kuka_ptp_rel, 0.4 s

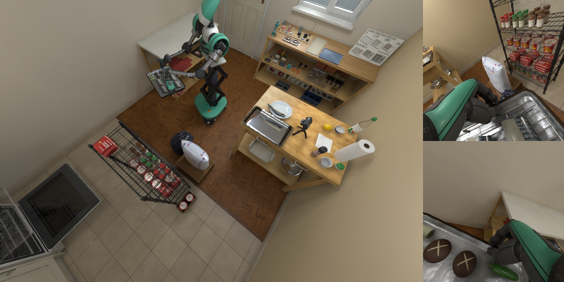R joints 36 10 -36 84 -21 -109 108, 552 -194 931, 28 -8 -96, 12 -99 12, 0, tips 16 41 124, 21 52 126, 4 53 124, -13 54 122, -28 54 109. L joints 52 15 -44 65 4 -107 124, 597 233 930, 24 0 -97, 12 -99 3, 0, tips 16 -41 124, 23 -53 125, 5 -53 123, -13 -53 121, -27 -51 109. Torso joints 346. Base. Camera 680 1407 2077, -20 -38 -90, -91 42 2

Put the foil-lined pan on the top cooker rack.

R: PTP_REL {A1 -0.17, A2 0.13, A3 0.00, A4 0.44, A5 -0.02, A6 -0.16, A7 -0.01}
R: GRIP(0.5)
R: SET_thumb({thumb_x -1.0, thumb_y 0.0, thumb_z 0.9})
R: SET_little({little_x 0.1, little_y -1.6, little_z 0.3})
L: PTP_REL {A1 -0.17, A2 0.18, A3 0.02, A4 0.56, A5 -0.01, A6 -0.27, A7 0.08}
L: SET_thumb({thumb_x 0.6, thumb_y -0.9, thumb_z -0.1})
L: SET_ring({ring_x -0.1, ring_y 0.9, ring_z -0.4})
L: SET_little({little_x -0.5, little_y 1.0, little_z -1.0})
SET_base({forward 70.6, left -21.3, turn_left 0.39})
